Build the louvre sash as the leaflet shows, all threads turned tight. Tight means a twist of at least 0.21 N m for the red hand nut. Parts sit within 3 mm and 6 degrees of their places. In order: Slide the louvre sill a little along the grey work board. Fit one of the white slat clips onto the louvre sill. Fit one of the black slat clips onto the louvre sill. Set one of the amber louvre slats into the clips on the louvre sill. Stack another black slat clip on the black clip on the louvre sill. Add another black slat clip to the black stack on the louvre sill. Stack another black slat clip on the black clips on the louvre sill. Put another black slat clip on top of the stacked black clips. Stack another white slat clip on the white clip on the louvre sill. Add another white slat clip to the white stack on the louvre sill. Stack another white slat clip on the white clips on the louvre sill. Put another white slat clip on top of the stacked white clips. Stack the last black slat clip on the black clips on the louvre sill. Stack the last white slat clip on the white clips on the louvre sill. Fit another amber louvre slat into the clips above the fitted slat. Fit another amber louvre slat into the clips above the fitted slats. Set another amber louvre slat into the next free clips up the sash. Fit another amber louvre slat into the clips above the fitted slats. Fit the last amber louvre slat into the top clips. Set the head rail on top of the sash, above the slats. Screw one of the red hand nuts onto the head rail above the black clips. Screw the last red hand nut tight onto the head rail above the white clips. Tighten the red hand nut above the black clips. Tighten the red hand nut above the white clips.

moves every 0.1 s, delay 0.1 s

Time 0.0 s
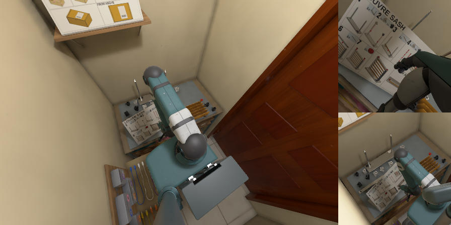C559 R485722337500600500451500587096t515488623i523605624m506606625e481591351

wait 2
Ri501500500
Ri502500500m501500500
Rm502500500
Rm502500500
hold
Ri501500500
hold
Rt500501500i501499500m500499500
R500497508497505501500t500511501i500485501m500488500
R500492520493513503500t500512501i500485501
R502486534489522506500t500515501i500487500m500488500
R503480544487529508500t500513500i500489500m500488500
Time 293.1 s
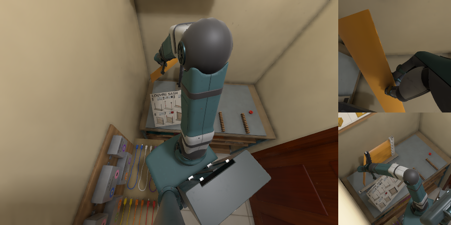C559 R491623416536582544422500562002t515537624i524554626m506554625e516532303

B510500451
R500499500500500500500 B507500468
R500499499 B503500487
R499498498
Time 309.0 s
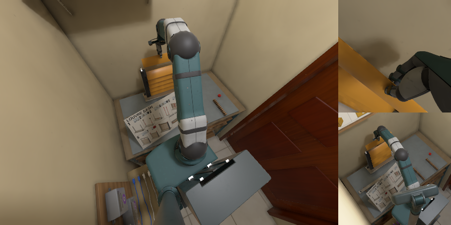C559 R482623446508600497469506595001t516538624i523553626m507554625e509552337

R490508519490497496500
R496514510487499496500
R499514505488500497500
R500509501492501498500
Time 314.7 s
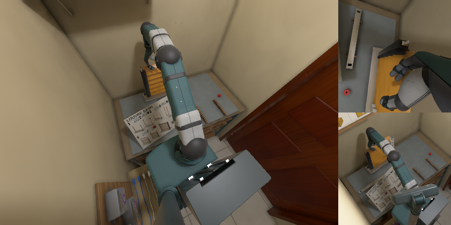C559 R474637427558582496420557515046t515517624i524577625m507578625e498566346

R487537465487462495500
R486540466487462497500
R485542468486462498500
R484543469485462499500
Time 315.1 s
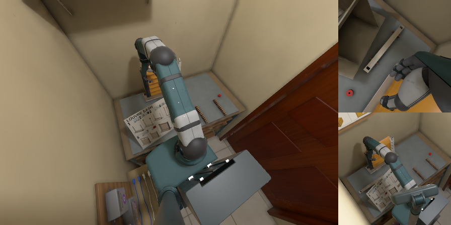C559 R468653413559579515430560462046t515517624i524577625m507578625e493566344

R483544470485463499500
R483545471484463500500
R482545472483464501500
R481545473482464502500
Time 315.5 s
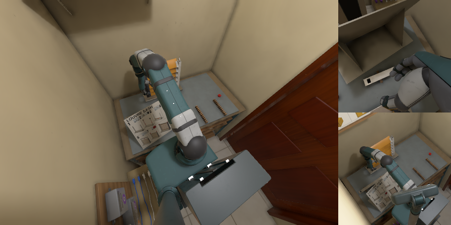C559 R460672401549583526463547420046t515517624i524577625m507578625e484573345

R481547473481464503500
R480547473480465503500
R480546474479467504500
R481544476480470504500
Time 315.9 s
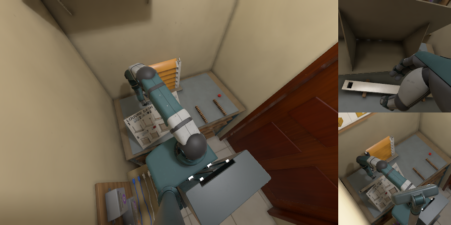C559 R451691389532592522508521402046t515517624i524577625m507578625e474588346

R484537480482476504500
R488527486487482503500
R493516492492489502500
hold
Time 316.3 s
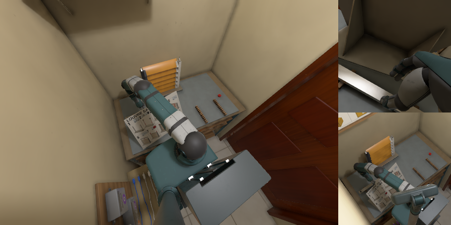C559 R444706381523597508539499408046t515517624i524577625m507578625e467608344

hold
hold
R501502500
R501512500
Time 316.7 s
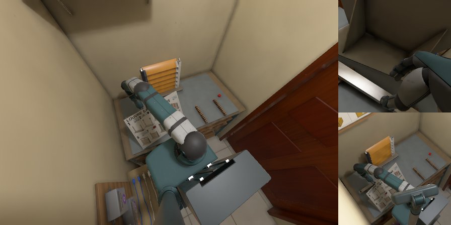C559 R444706381522597508540498408046t515517624i524577625m507578625e467609344

R501523501
R500525501
R500521501
R500517500
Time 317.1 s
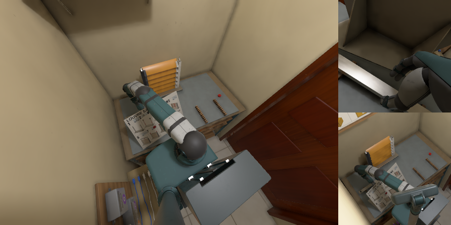C559 R445714381522597508540498408046t515517624i524577625m507578625e467616344

R500515500t500506500i500494500m500494500
R500510500t500512500i500488500m500488500
R500505500t500512500i500488500m500488500
Rt500501500i500499500m500499500
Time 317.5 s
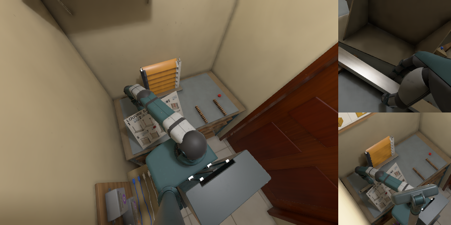C559 R445720381522597508540498408031t515524624i524570626m507570625e467623344

Rt501509498i499496498m499497498
R500500500500500500500t502519494i499491497m499492496
Rt502525492i499487497m499488496
R500500500i499488497
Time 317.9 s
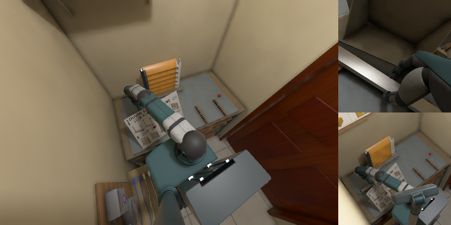C559 R444720381522597508540498408025t515528624i524567625m506567624e467623344

Ri498487496m500488496
Rt502523492
R500497500m500489496
R500485500i499488497
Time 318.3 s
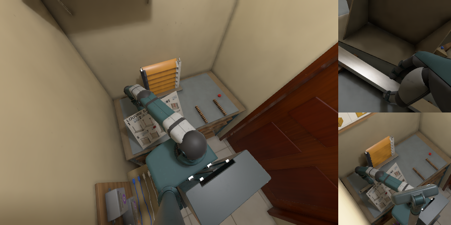C559 R444720381522597508540498408025t515527624i524567625m507567625e467623344

R500469500500501499500
R501452499500501498500
R502441497499502497500
R503433497498502496500
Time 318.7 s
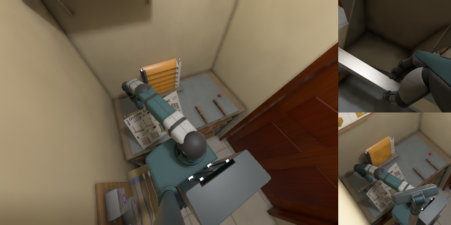C559 R445706381524597507538498408025t515528624i524567625m507567625e467612344

R504431497498502496500
R507430498498503495500
R510430499497504495500
R517432499496504495500
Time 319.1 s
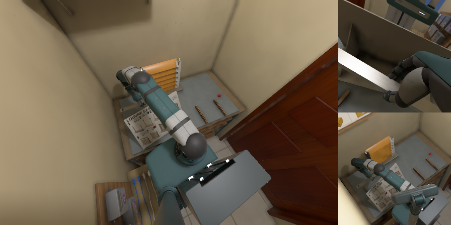C559 R447678380530595504535493406025t515528624i524567625m507567625e469592342

R524436497496505496500
R537446490497506497500
R549457483498507499500
R558470478499508500500
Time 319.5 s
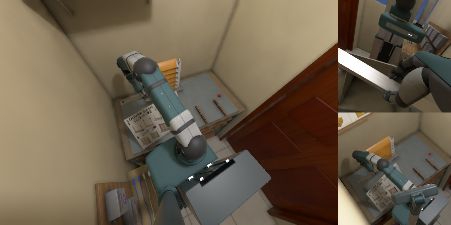C559 R459654377534594498527488405025t515528624i524567625m507567625e477574340

R562480475500509501500
R564489473501510502500
R564494471502512502500t504523492
R565497470502513502500
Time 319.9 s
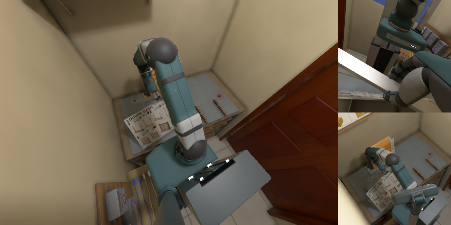C559 R485646366530595494515489402024t514528624i524567625m507567625e493553332

R564499470502515502500
R564501471502517502500
R563503471502520501500
R563504471503523500500
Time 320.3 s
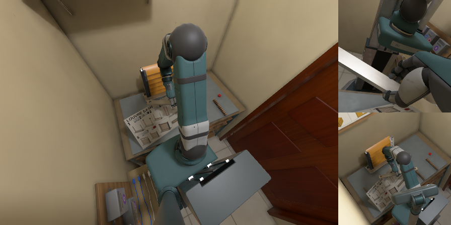C559 R511646354525596491493493401025t515528624i524567625m507567625e510541323

R563505471503525500500
R561505471503526500500
R557505473502526500500
R545504479502522499500
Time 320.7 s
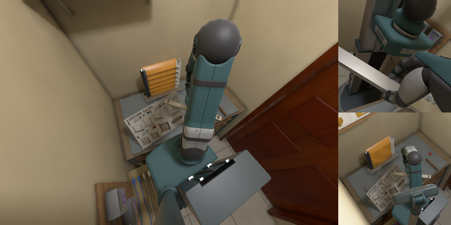C559 R537648342520597487458497409025t515528624i524567625m507567625e525536315

R532503485501517499500
R516501493501509499500
R504500499500503499500
hold
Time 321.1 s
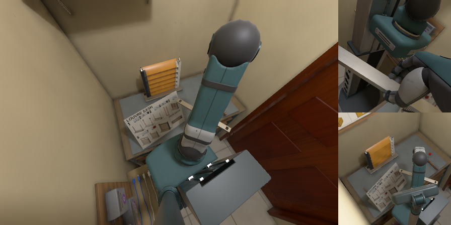C559 R549650336517597485441498419025t516528624i524567625m507567625e533536312

R498500501
hold
hold
B500500502
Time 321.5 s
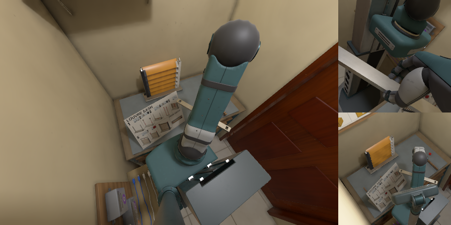C559 R549650336518597485441498419025t516528624i524567625m507567625e533536312

B499500507
B498500515
B496500524
B495500533
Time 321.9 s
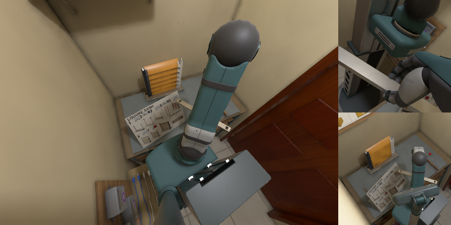C559 R549650336518597485441498419025t516528624i524567625m507567625e533536312

B494500540
B493500547
B492500554
B491499561
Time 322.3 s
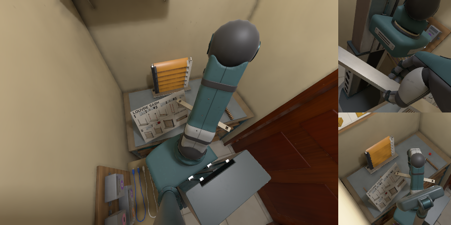C559 R549650336518597485441498419025t516528624i524567625m507567625e534536312

R499499500 B490499567
B489499571
B488499575
B488499580
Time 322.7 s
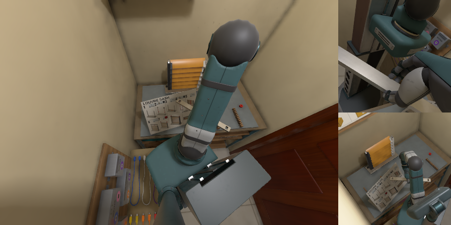C559 R548650337518597485441498419025t516528624i524567625m507567625e534536312

B487499583
B487499585
B487499587
Rt502523493i498487496 B487499588
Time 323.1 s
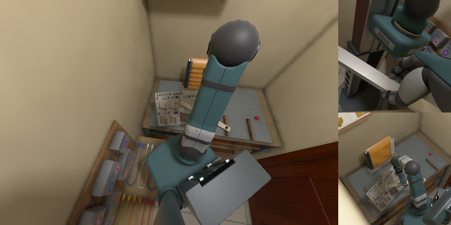C559 R548650337518597485441498419025t516528624i524567625m507567625e534536313

B486499587
B486499586
B487499585
B488499583
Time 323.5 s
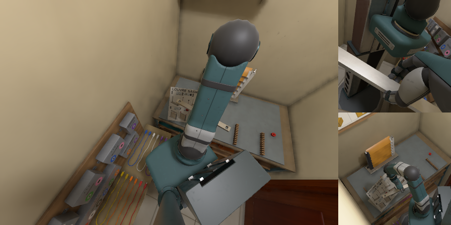C559 R548650337518597485441498419025t515527624i524567625m507567625e534536313

B488499579
B489499575
B489499570
B490499565
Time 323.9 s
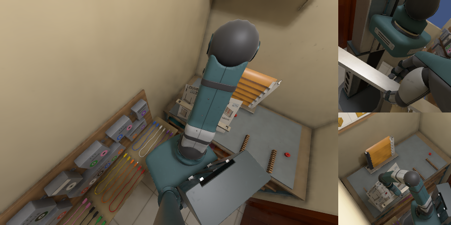C559 R548650337518597485441498419025t515527624i524567625m507567625e534536313

B491499559
B492499552
B493499545
B494499538
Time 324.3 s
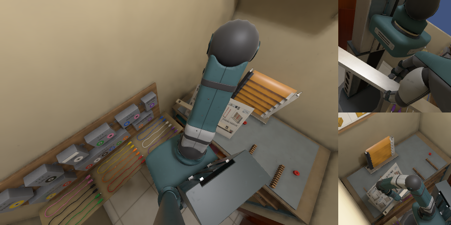C559 R548650337518597485441498419025t515527624i524567625m507567625e534536312

R501499500 B496499531
B497500522
B498500514
hold
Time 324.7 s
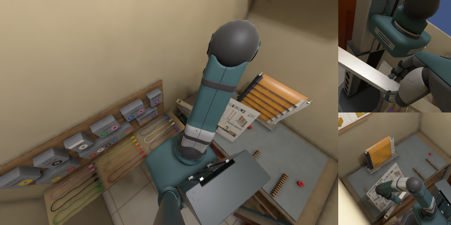C559 R549650337518597485441498419025t515527624i524567625m507567625e533536312

B495500497
B486500487
B475500477
R503498497 B465501468
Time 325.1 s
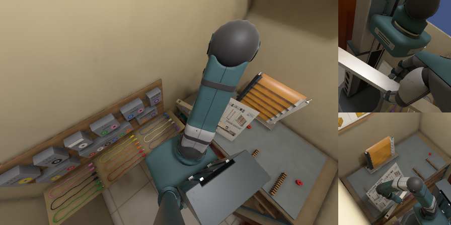C559 R549650336518597484441498419025t515527624i524567625m507567625e533536312

B456501459
R501499499 B448502452
B442503447
B436503442
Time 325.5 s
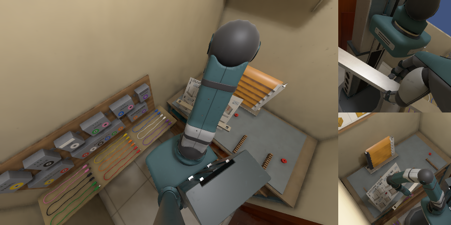C559 R549650336518597484441498419025t515527624i524567625m507567625e531536314

B432504440
B428504437
B427505436
B428504438
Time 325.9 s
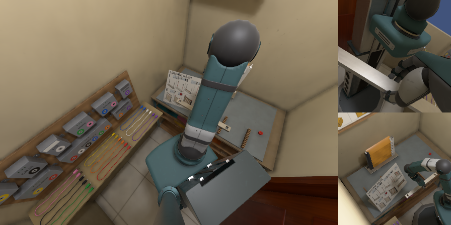C559 R549650336518597485441498419025t515527624i524567625m507567625e530536315

B431504440
B435504444
B440504447
B446503454
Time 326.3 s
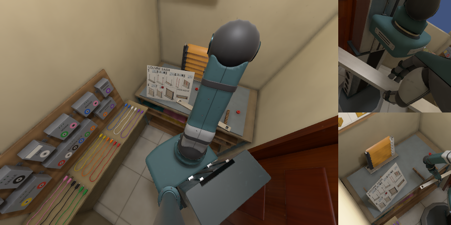C559 R549650337518597485441498419025t515527624i524567625m507567625e531536315

B453502462
B462502469
B472502476
B483501486
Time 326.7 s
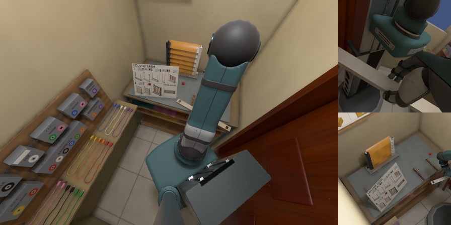C559 R549650337518597485441498419025t515527624i524567625m507567625e532536314

B493501495
B502501494
B510501484
B517500471
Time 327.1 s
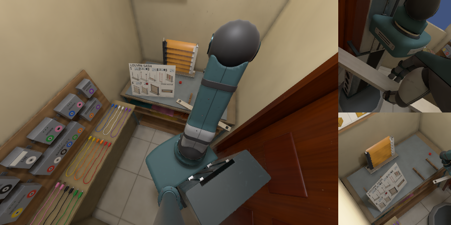C559 R549650337518597485441498419025t515527624i524567625m507567625e533536312

B523500457
B529499447
B535499438
B540498429
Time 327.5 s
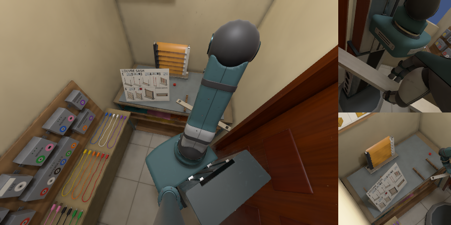C559 R549650337518597485441498419025t515527624i524567625m507567625e533536311

R500499501500501500500 B543497422
R501499500 B546497417
B549496415
R500499500500500500500 B550496413
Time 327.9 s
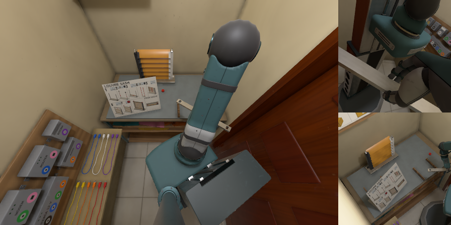C559 R549650336518597485440498420025t515527624i524567625m507567625e533536310

B550496413
B548496417
B546496420
B544496425
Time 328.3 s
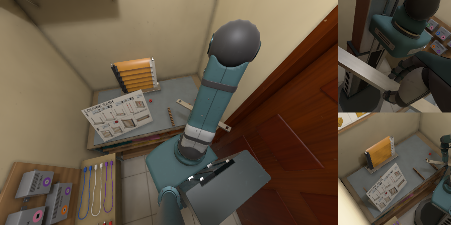C559 R549650336518597485440498420025t515527624i524567625m507567625e533536310

B540496433
B535497442
B529498453
R500499499 B523498464
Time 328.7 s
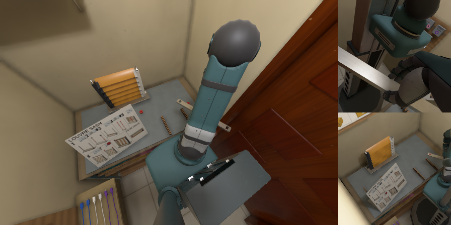C559 R549650336518597484440498420025t515527624i524567625m507567625e533536310

Rt504524492 B516498474
B509499486
R500499499
hold
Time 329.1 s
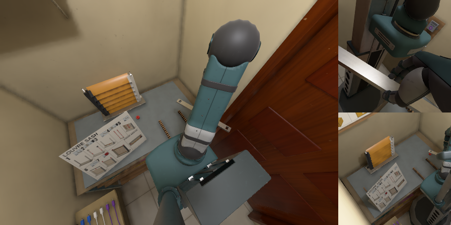C559 R549650336518597484441498420025t516527624i524567625m507567625e533536311

hold
hold
hold
R486496507501497496500 B500500500
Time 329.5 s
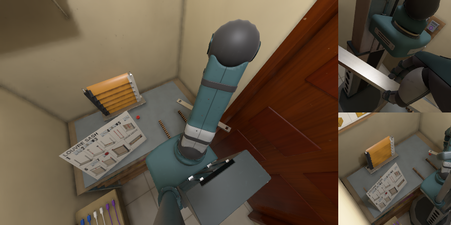C559 R549650336518597485441498420025t516527624i524567625m507567625e533536312

R471492515503493492500
R455488523506490489500
R446486527508490488500
R442485530510491488500
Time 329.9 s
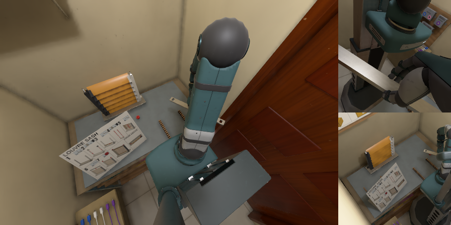C559 R536646344531595492450510414025t516527624i524567625m507567625e527534310

R441485531511494490500
R440485531513498491500
R440486531514502492500
R440487530516507493500
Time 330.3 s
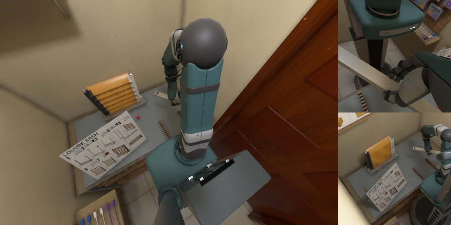C559 R507640358547587512459534415025t516527624i524567625m507567625e513534309

R439488529518512495500
R438489526520519497500
R436490524521525499500
R435491523520530502500
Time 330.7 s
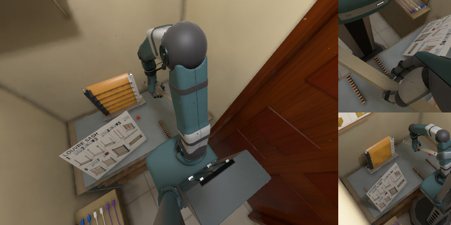C559 R484635367556580521447554435025t516527624i524567625m507567625e507536310

R435491523519532505500t502524492
R435491523518534508500
R435490523516536511500
R436490522514537514500
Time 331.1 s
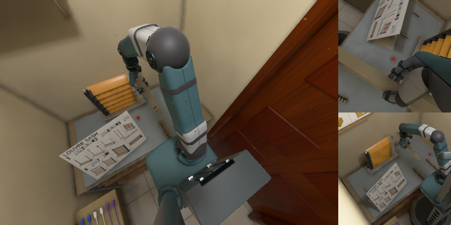C559 R457632376559580514423560480025t515527624i524567625m507567625e498538312

R438491522512537516500
R439491521510536518500
R440490520508535520500
R442491520506534522500
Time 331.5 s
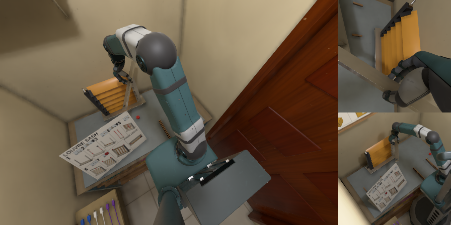C559 R431629384543590500415541532025t515527624i524567625m507567625e491542315

R443491520504534524500
R445492519502533525500
R448493517500531526500
R455495515499526523500
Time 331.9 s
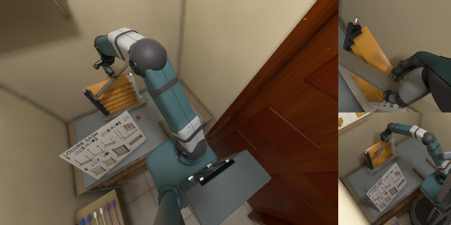C559 R407626391510599490430514570025t515527624i524567625m507567625e485547317

R465496512499520520500
R478504508499512513500
R489510505500506507500
R496509502500503503500
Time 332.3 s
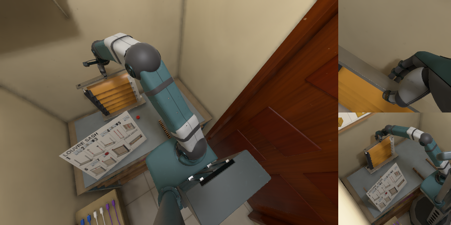C559 R394627395485598489448502585025t515527624i524567625m507567625e481550319

R499503501
hold
hold
R502503500
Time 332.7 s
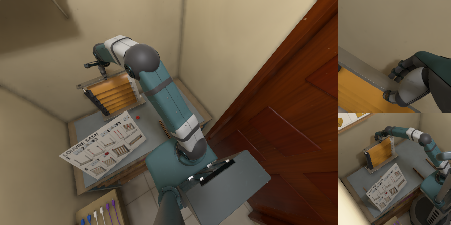C559 R393629396483598489449501586025t515527624i524567625m507567625e480551320

R503507499
R502509499
R501509500
R500510500
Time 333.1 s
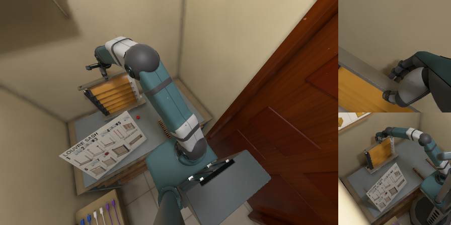C559 R393632395483598489449501586025t515527624i524567625m507567625e480552320

R501510500
R501509500
R501509500
R500508500
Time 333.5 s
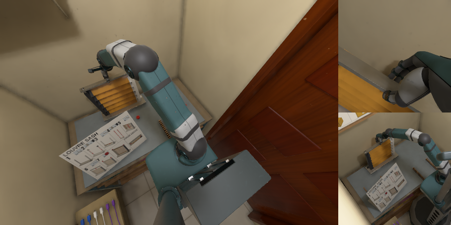C559 R393637396483598489449501586025t515527624i524567625m507567625e479553321

R500508500t501518494i498490497m499492497
R500505499t500506498i499497499m500497499
R501503499t500499500i500501500m500501500
R501500500t500497500i501503500m500503500
